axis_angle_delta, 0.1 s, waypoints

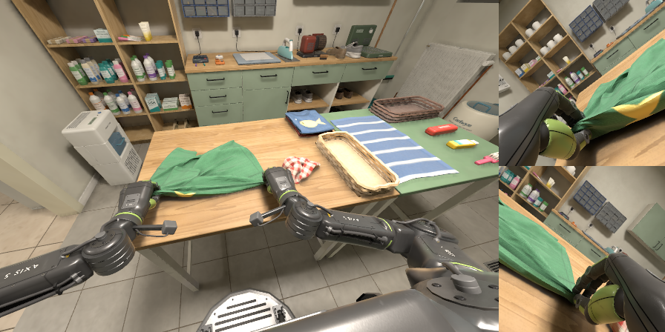R 446 -155 22, 57 0 -82, 82 2 57, 0, tips 15 47 122, 23 58 125, 4 57 125, -12 52 122, -27 54 109. L 462 207 32, 58 1 -81, -81 0 -58, 0, tips 17 -44 122, 19 -61 126, 4 -58 125, -13 -52 122, -28 -54 109. Base. Head -12 45. Camera 100 -16 470, 69 -15 -71, -21 -98 0

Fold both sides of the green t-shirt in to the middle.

right position: 0.1 0.0 0.0; thumb: 0.3 2.2 -1.2; index: -0.3 -1.6 -0.7; middle: 0.0 -0.8 -0.4; ring: 0.0 0.1 0.0; little: 0.0 0.1 0.0
left position: 0.0 0.0 0.0; thumb: 0.2 -2.3 -1.2; index: 0.1 2.2 -0.9; middle: 0.0 0.9 -0.5; ring: 0.0 -0.1 0.0; little: 0.0 -0.1 0.0
base: 0.0 0.0 0.0
head: -0.5 0.0
